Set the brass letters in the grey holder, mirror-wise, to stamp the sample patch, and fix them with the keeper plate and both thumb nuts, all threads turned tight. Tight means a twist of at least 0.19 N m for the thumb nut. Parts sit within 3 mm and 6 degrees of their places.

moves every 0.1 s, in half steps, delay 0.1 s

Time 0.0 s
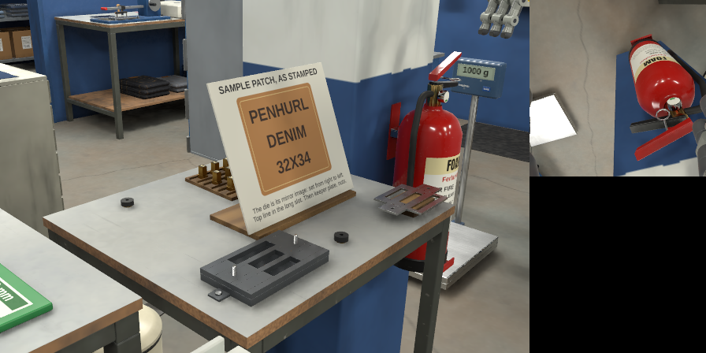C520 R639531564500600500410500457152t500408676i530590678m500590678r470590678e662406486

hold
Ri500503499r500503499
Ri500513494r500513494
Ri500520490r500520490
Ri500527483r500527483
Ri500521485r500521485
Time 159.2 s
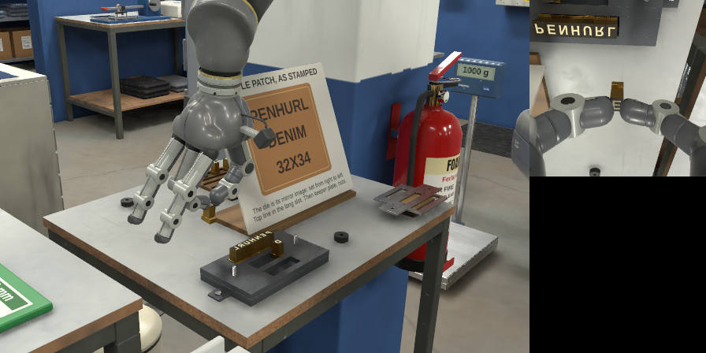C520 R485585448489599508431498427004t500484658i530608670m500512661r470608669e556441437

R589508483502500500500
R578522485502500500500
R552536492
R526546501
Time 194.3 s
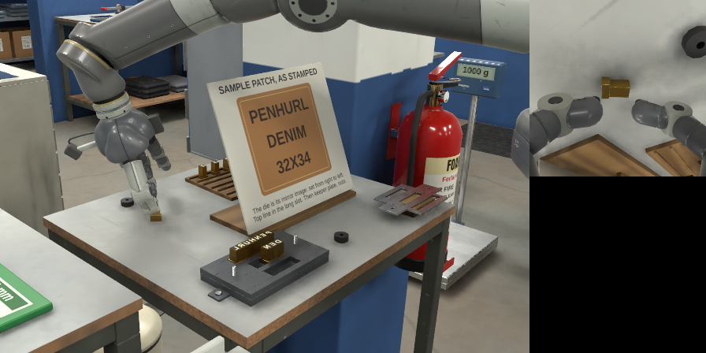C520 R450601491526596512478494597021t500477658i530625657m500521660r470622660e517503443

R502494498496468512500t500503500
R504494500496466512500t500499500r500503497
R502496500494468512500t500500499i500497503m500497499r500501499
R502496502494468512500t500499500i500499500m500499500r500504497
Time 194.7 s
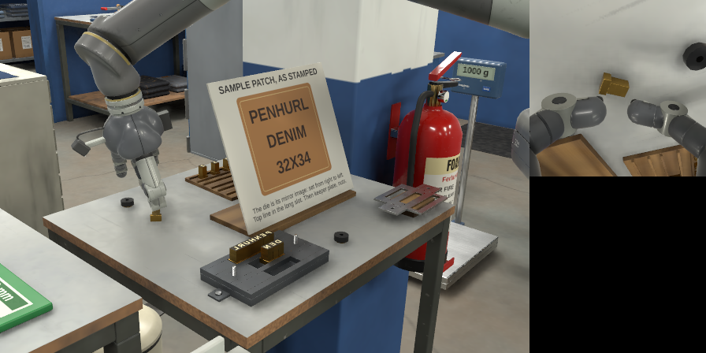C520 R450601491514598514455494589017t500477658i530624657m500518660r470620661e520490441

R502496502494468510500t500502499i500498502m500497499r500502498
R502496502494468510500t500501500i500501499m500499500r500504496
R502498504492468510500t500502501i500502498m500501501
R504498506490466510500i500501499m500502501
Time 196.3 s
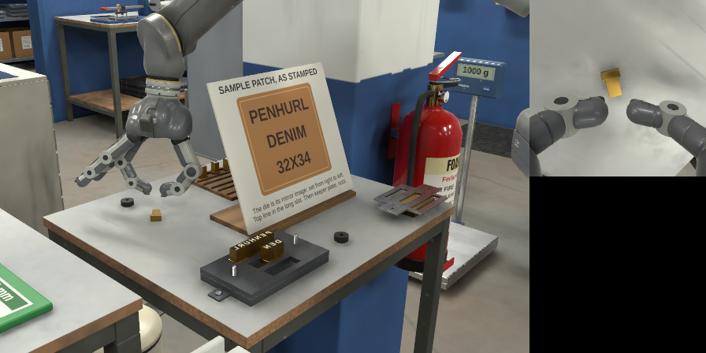C520 R451600493491598481401493509015t500480658i530625656m500518660r470625657e533481470

R500506504486468500500
R500508502488470498500
R500514500492482498500
R500518498
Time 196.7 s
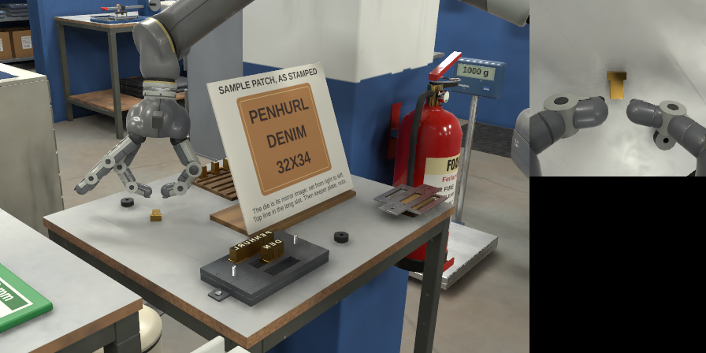C520 R451602494497596472401493489015t500480658i530625656m500518660r470625657e532490475

R500512500
hold
hold
R500500500
R500502500
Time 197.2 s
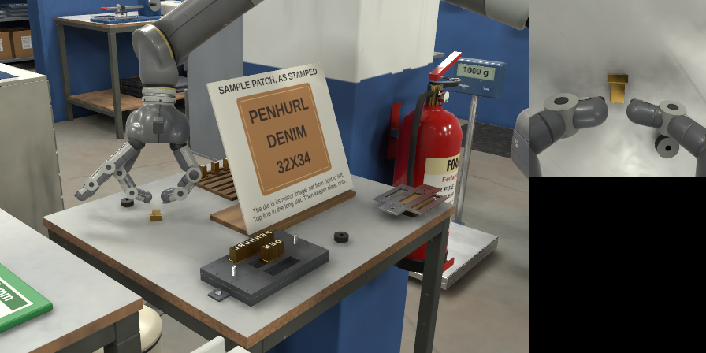C520 R451603494497596472401493489015t500480658i530625656m500518660r470625657e532491476

R498508500500498500500
R496516500
R498518500500498502500
R500514500
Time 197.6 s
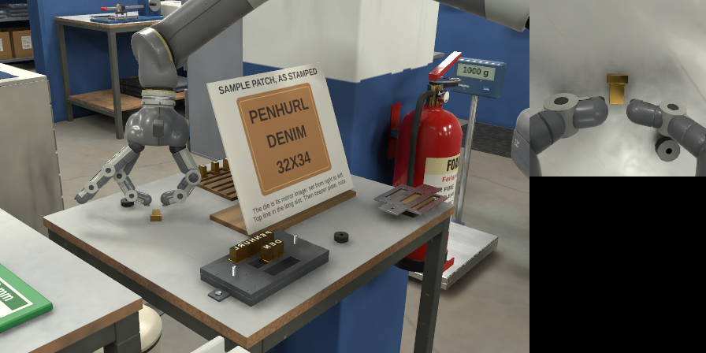C520 R450606494497596471401493488015t500480658i530625656m500518660r470625657e531493476

R500510500
R500506498
R500504498
R500500500
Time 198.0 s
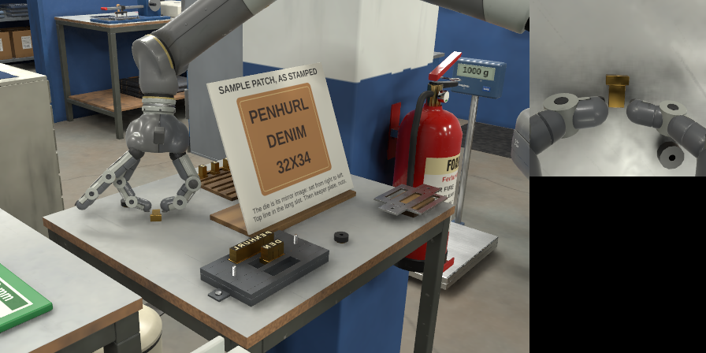C520 R450608494497596471401493487015t500480658i530625656m500518660r470625657e531494476

hold
hold
Rt500505500m500495500
hold
Rm500495500
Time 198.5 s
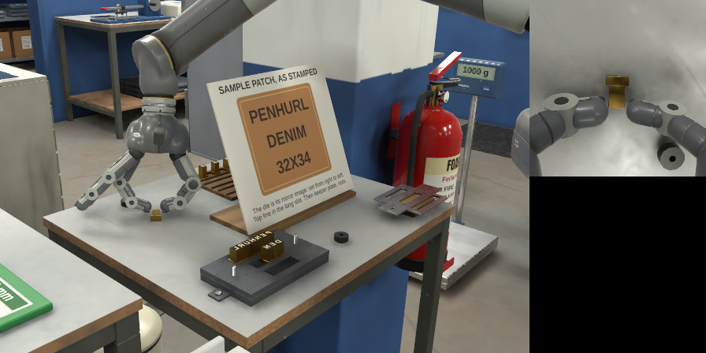C520 R450608494496596472401493487011t500482658i530625656m500516660r470625657e531494476

Rt500499500m500499500
Rt500500499i500497503m500498498r500497502
Ri500494505r500495505
Ri500495504m500498499
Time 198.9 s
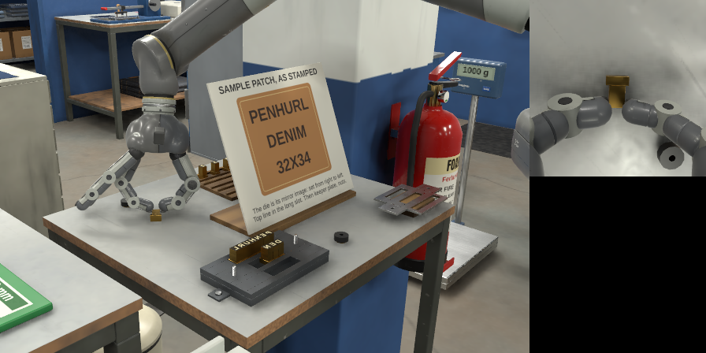C520 R450608494496596472401492487008t500483657i530623659m500513659r470622659e531494476

Rt500501500i500497503r500494505
Ri500496503r500498501
hold
Rr500498501
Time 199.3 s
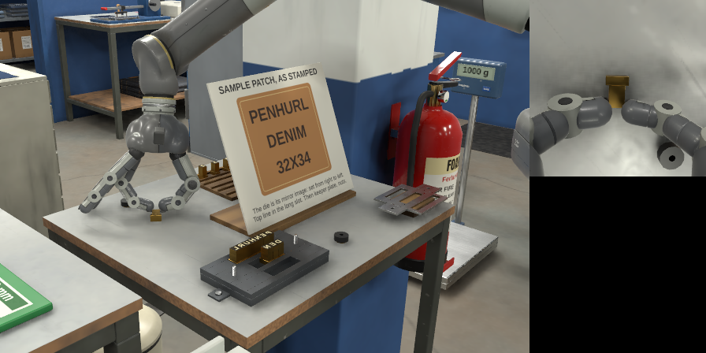C520 R450608494496596472401492487007t500483657i530617664m500513660r470618662e531494476

Ri500499501
hold
R500500500
hold
R500498500
R500498498
R500496498
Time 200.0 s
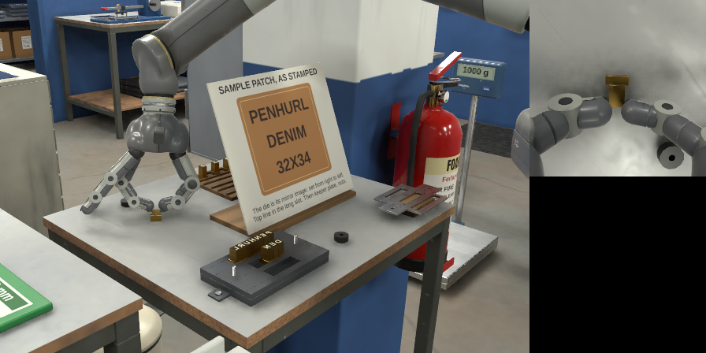C520 R450607494496596472401493487007t500483658i530616664m500513660r470616664e531494476

R500494496
R502492496
R502492494
R502492492
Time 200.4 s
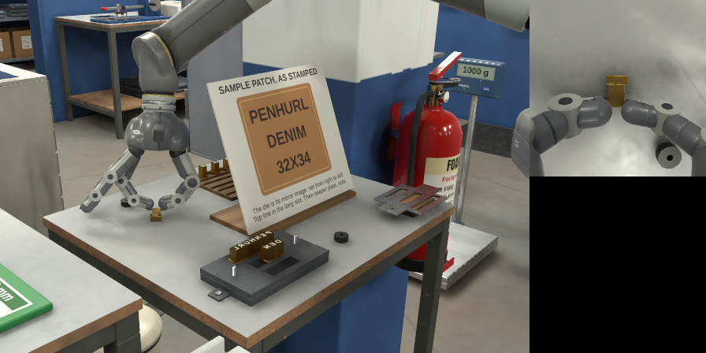C520 R451606493496596472401492487007t500483658i530616664m500513660r470616664e532492476

R500492492
R500492492
R502494494
hold
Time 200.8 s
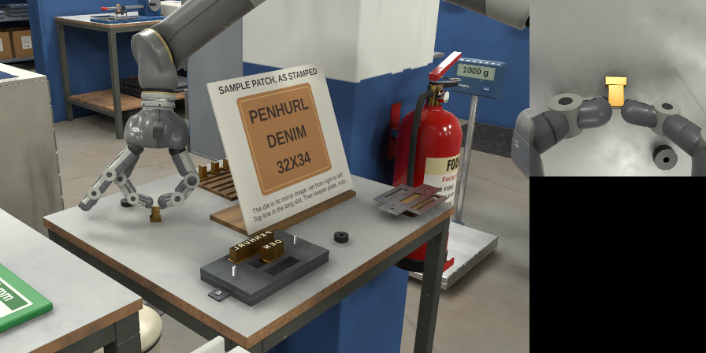C520 R451604491496596472401492487007t500483658i530616664m500513660r470616664e532490475

R500500498500500498500t500501499
R500500500
hold
hold
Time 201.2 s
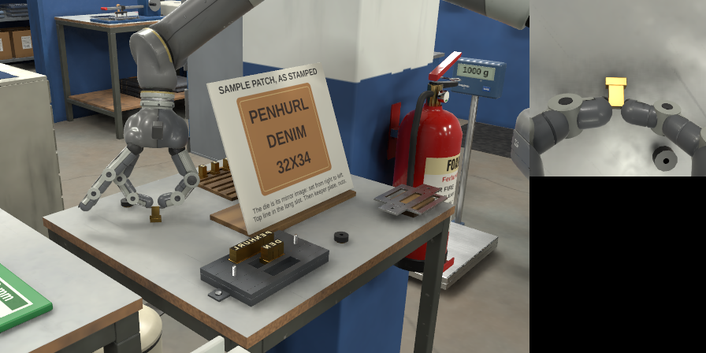C520 R451604491497596472401493487007t500483657i530616664m500513660r470616664e532490475

R500498494514500502500
R502494488528500501500r500499501
R501490484532502501500
R502492486534502501500
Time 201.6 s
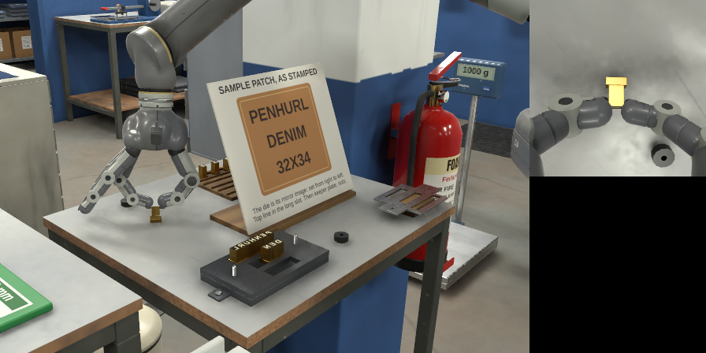C520 R451604489496599487401495487007t500483657i530616664m500513660r470615664e531482466

R502496488534500501500
R502496486532500501500
R502496486532502501500
R502498486534502499500
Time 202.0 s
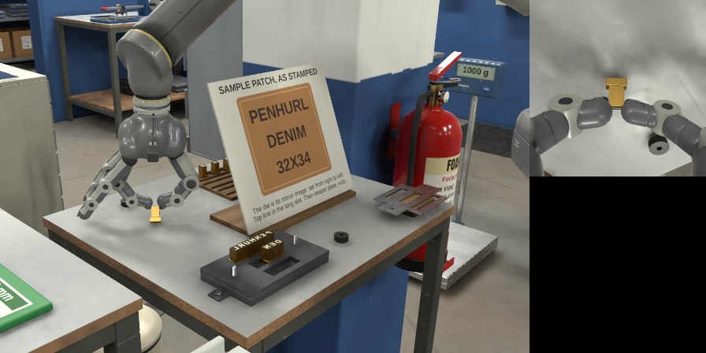C520 R451603487496599512401497488007t500483657i530616664m500513660r470615665e529475451

R502500486534500499500
R500500486532500501500
R500500488520500501500
R502500490
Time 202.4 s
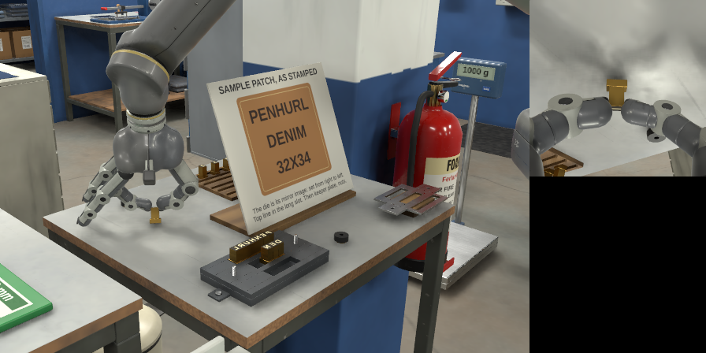C520 R451603485496595532401499488007t500483657i530616664m500513660r470615665e526475435

R502502492
R502502494
hold
hold
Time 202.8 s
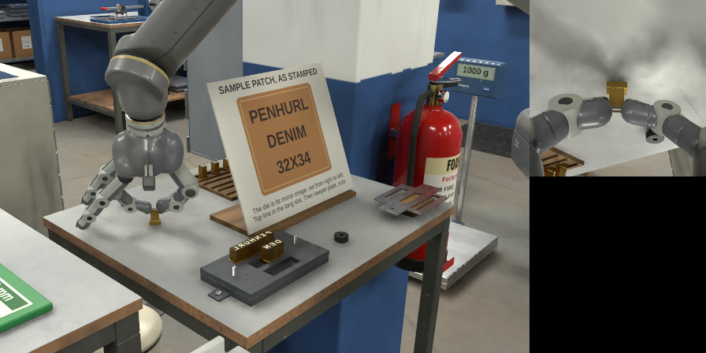C520 R452603483496595532401500488007t500483657i530616664m500513660r470615665e526475434

R500500500
hold
Rt500501500
Rm500499500
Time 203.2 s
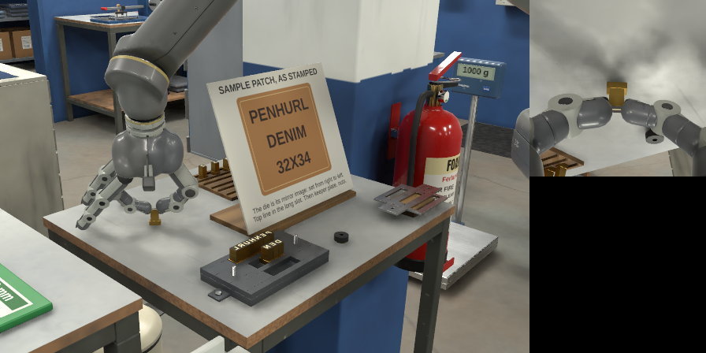C520 R452603483496595532401500488007t500483657i530616664m500513660r470615665e526475434

Rt500499500m500501500
Rt500497500m500502500
Rm500503500
Ri500504497m500504500r500504497
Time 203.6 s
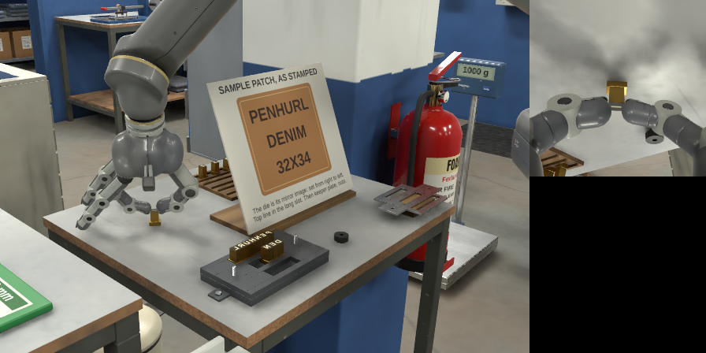C520 R452603483496595532401500488010t500481657i530616664m500515660r470615665e526475434

Ri500506495r500507495
Ri500506495r500508494
Ri500505496r500505496
Rr500502498
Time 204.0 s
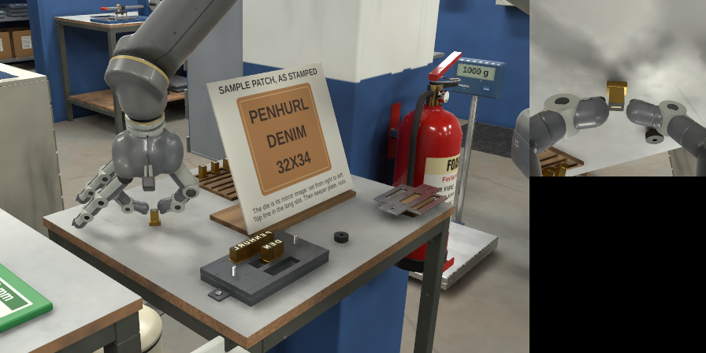C520 R452603483496595532401500488014t500480657i530623659m500518660r470623659e526475434

Ri500502498
R500496500r500501498
R500492500498500500500r500504497
R500490502488502498500i500503497
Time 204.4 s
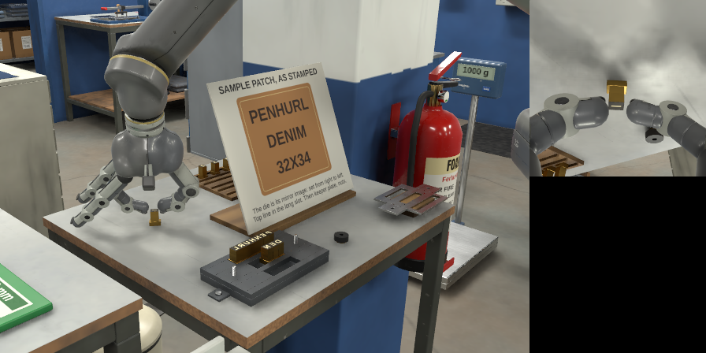C520 R452602483496595532401500487014t500480657i530622659m500518660r470622660e526474434

R500488506478502497500r500503497
R500492510472500497500
R500496508470500497500
R498500506470502495500
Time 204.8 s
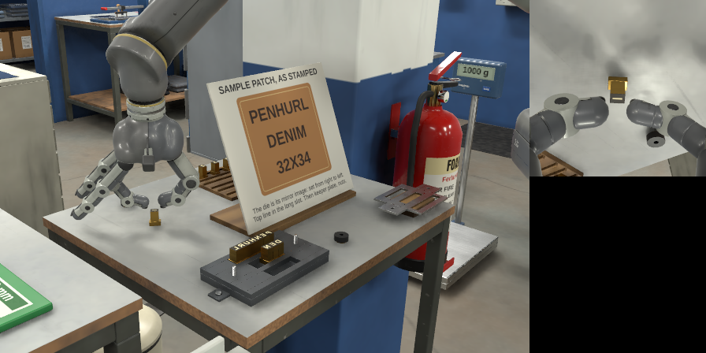C520 R452601484498599514401500488014t500480657i530622659m500518660r470624657e528474447

R498500506472502495500
R498500504482502499500
hold
hold
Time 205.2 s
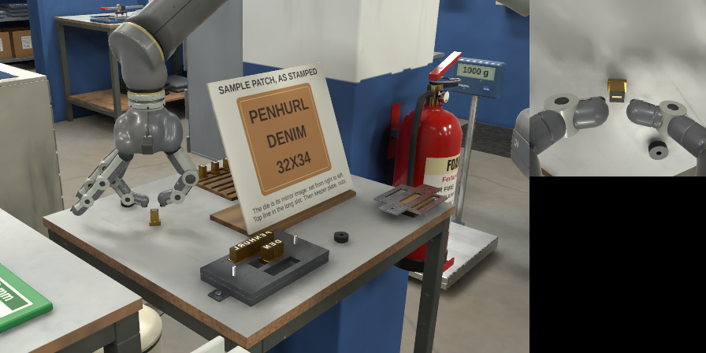C520 R452601485500600500401500489014t500480657i530622659m500518660r470624657e529477455

hold
R500506498500498500500
R500512496
R500514496500498500500
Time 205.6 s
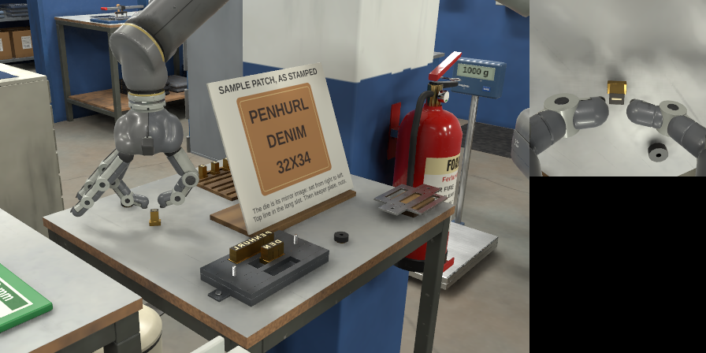C520 R451602484500600500401500488014t500480657i530622659m500518660r470624657e528478455

R500510498
hold
hold
hold
Rt500505501i500502498m500495500
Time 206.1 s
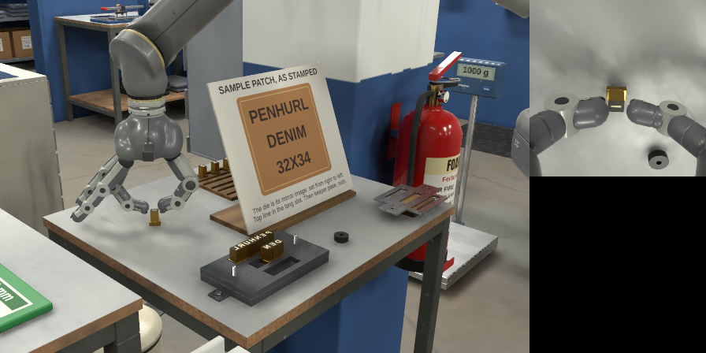C520 R451603484500600500401500488014t500480657i530622659m500518660r470624657e528479456

hold
Rm500495500
Rt500504500m500495500
Rt500500499m500498499
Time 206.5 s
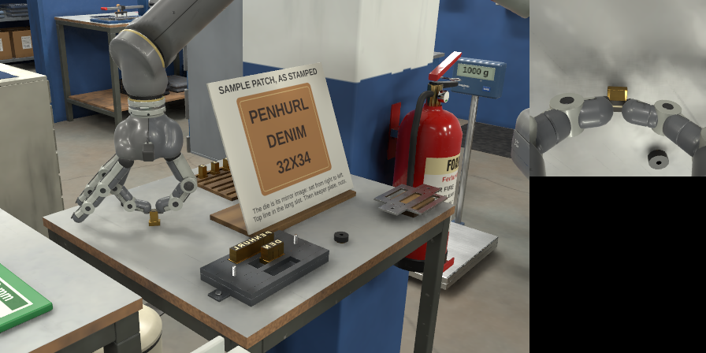C520 R451603484500600500401500488006t500484659i530621660m500513661r470624657e528479456

Rt500501498i500500499m500497498r500495504
Ri500498501r500493506
Rt500503498i500498502m500496498r500492506
Rr500493505
Rt500503499i500502499r500493505
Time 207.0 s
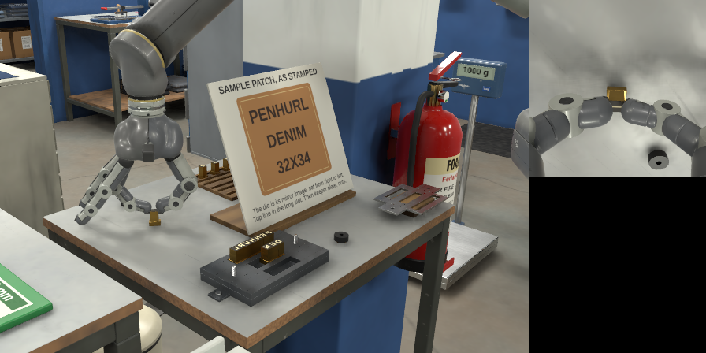C520 R451603484500600500401500488006t500483658i530616665m500513660r470617663e528479456

hold
hold
R500498500i500498501r500498501
R500496500
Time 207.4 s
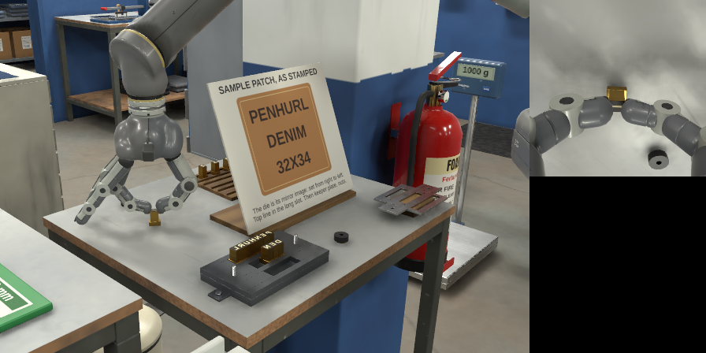C520 R451603484500600500401500488006t500483658i530617664m500513660r470611667e528479455

R500490500i500496502
R500484500i500495503
R500476500
R500466500
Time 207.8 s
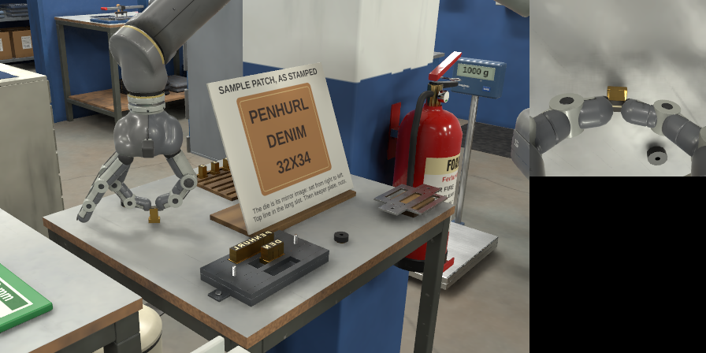C520 R451601484500600500401500488006t500484658i530611667m500513660r470610667e529477455

R500460500
R500458500
R500468500
R502486500
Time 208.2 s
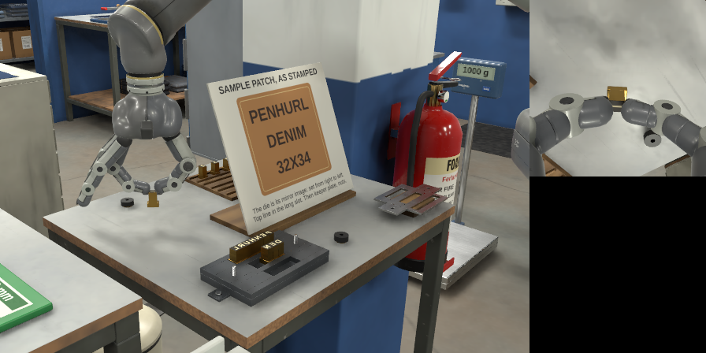C520 R451592484500600500401500488006t500484658i530610668m500513660r470610667e531472454

hold
R500500500
hold
R500492496500496500500i500499501m500495498r500499501
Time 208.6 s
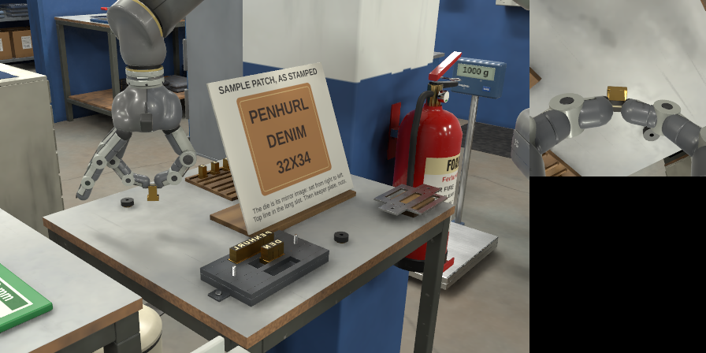C520 R451591484500600500401500488006t500484658i530610668m500513660r470610667e531472454

R502478492500490500500
R505476482500482498500i500498501r500498502
R509486472500472498500i500498501
R511498466500466498500
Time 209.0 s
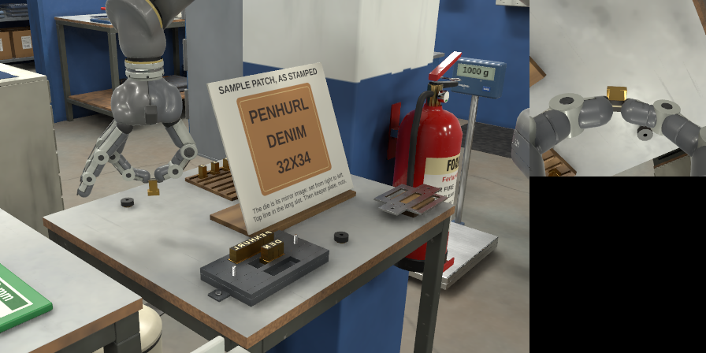C520 R452588480501600500403501474006t500483659i530608669m500513661r470609669e533469453

R513502466500466496500
R513502466502466496500
R513502466502466498500
R515500465500466498500
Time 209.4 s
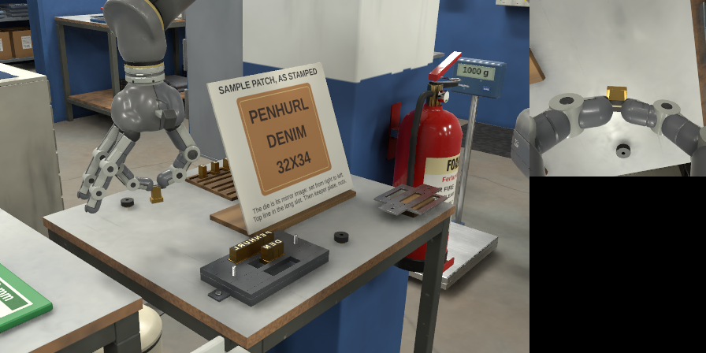C520 R455588472502600502414503449006t500483659i530608669m500513661r470608669e535466451

R517502467502466498500
R519502469502466498500
R519498467502466498500
R521498469502466498500
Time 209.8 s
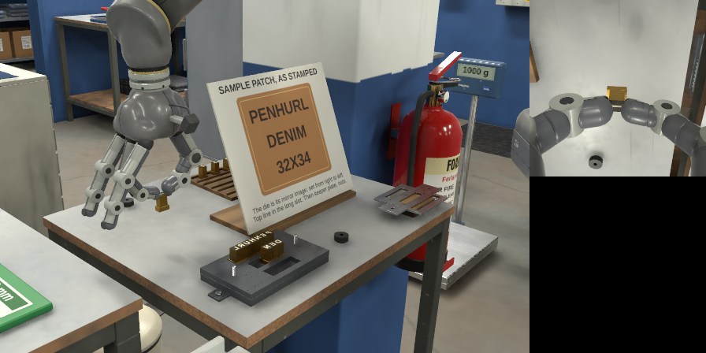C520 R459588465503600504431505428006t500483659i530608669m500513661r470608669e537462449

R525500471502466498500
R527500473502466498500
R527498475502466498500
R527498477502466498500
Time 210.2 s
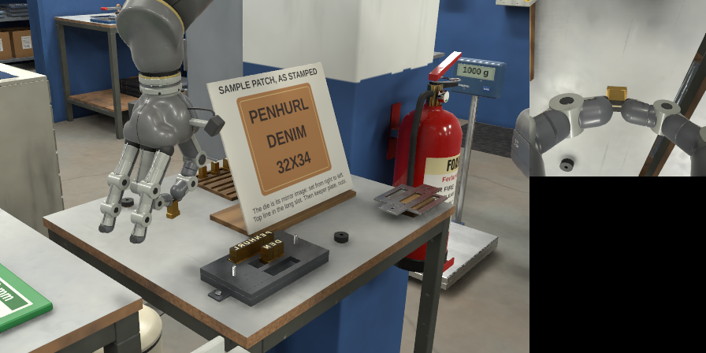C520 R465588459503600506453507412006t500483659i530608669m500513661r470608669e540458447

R531500479502466498500
R531500479502466498500
R531500479502466498500
R531498481502466500500
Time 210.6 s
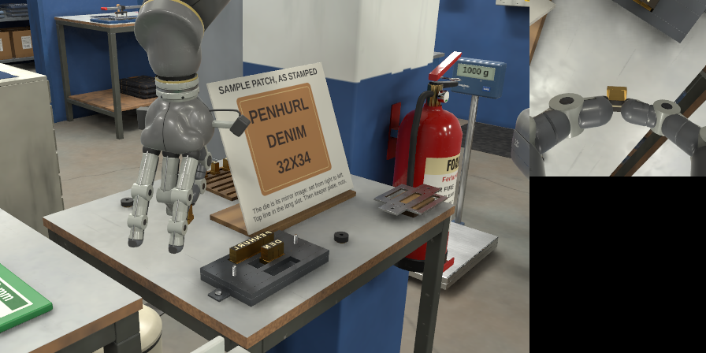C520 R472588454502600509478509403006t500483659i530608669m500513661r470608669e544453446

R533496483502466500500
R533494483502466500500
R533496483502466500500
R533494483502464500500
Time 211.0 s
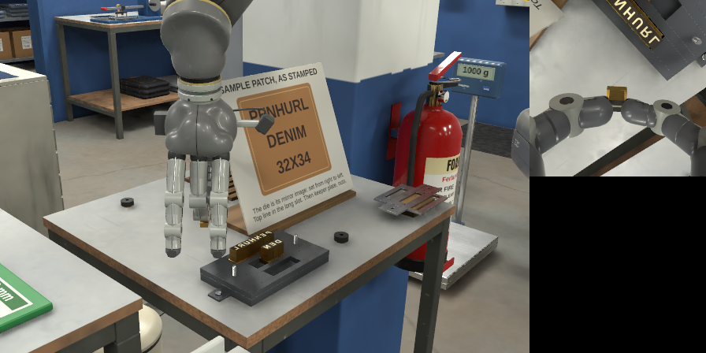C520 R479588450499599511505511401006t500483659i530608669m500513661r470608669e549448445

R533492485502466498500
R533494485502466498500
R531494483502466500500
R533494485502466500500
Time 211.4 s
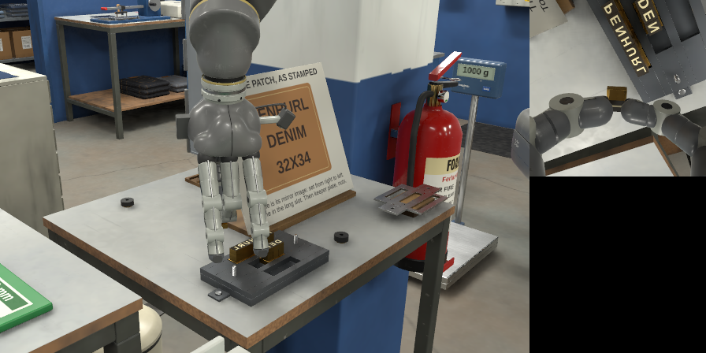C520 R486586446496599512532512406006t500483659i530608669m500513661r470608669e555444444

R535494485502466502500
R535498485502466502500
R533500485502466500500
R531506485500466500500
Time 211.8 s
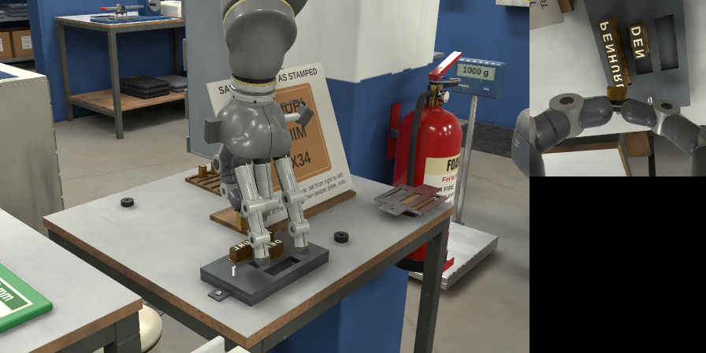C520 R494585443492599512556514418006t500483659i530608669m500513661r470608669e560440443

R528516489500466500500
R522528495502472502500
R514540498502482502500
R508542500500492500500
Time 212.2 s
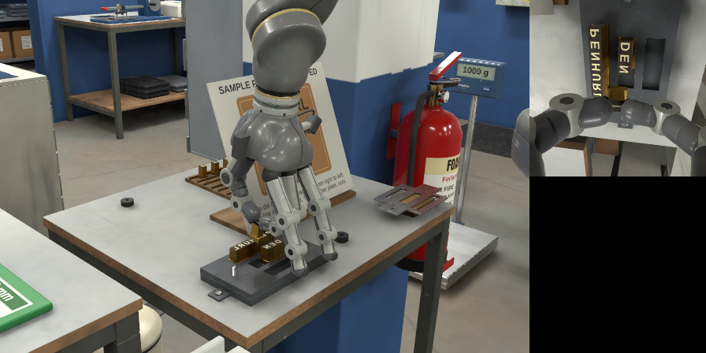C520 R499592441489599511571516432006t500483659i530608669m500513661r470608669e559440443

R504536502
R502522502
R502508500
hold
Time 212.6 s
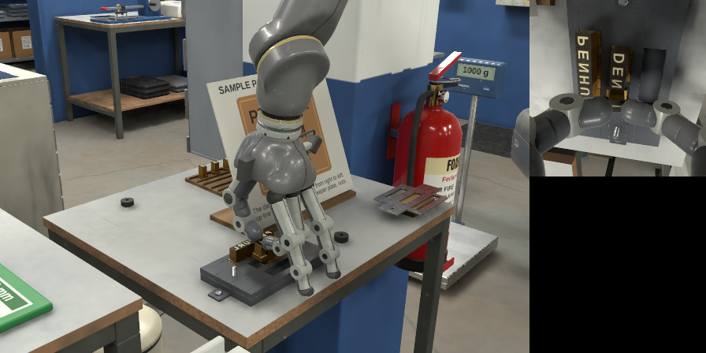C520 R499597441489599510572515432006t500483659i530608669m500513661r470608669e555443443

hold
hold
R500502500
R502504502500500498500
R502506502
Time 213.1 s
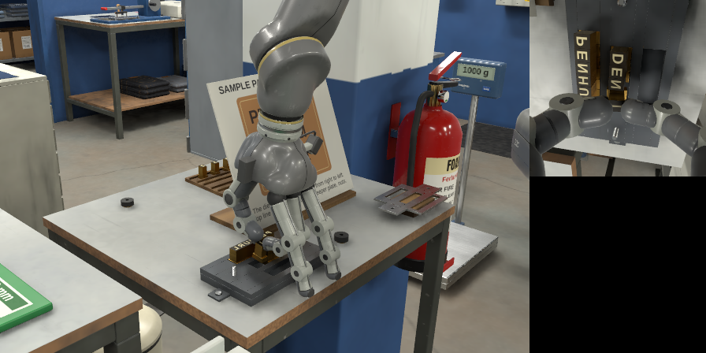C520 R499597441489599510572515432006t500483659i530608669m500513661r470608669e555443443

R500506500
R502504498
hold
R502502500498500498500
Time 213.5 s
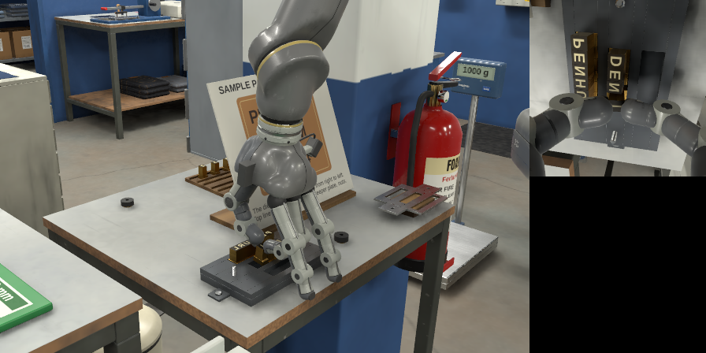C520 R500598441490599510572515432006t500483659i530608669m500513661r470608669e554444443

R500504502496500494500
R498506506494500490500
R498506506490500488500
R498504504490500490500
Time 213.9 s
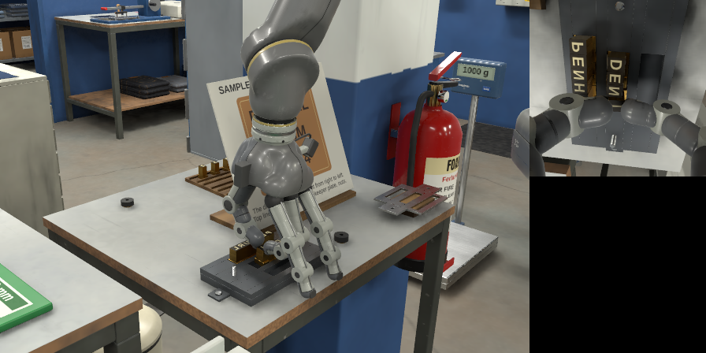C520 R500600442496600505573506432006t500483659i530608669m500513661r470608669e553446450

hold
R500502500
hold
hold
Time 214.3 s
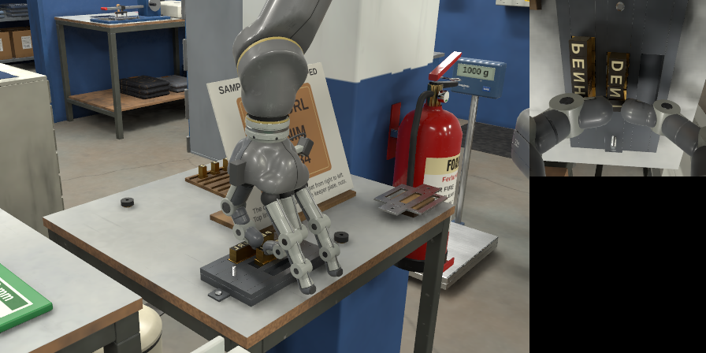C520 R500600442498600503573504432006t500484658i530608669m500513661r470608669e553447453

Rt500502499m500497498
Rt500501500m500499500
Rt500499500m500501500
Rt500497500m500503500
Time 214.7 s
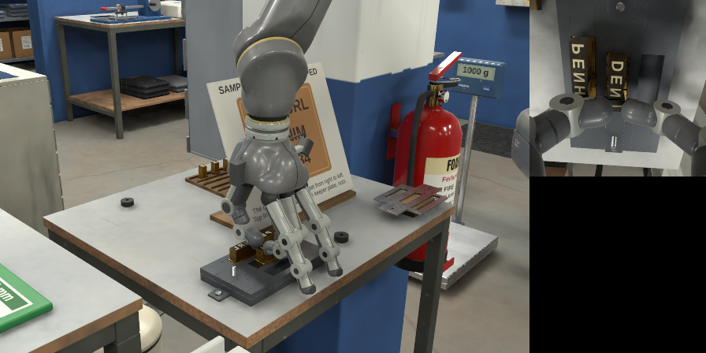C520 R500600442498600503573504432007t500484658i530608669m500513661r470608669e553447453

Rt500496500m500504500
Rm500503500
Rt500497501
Rt500499500i500507496r500507495
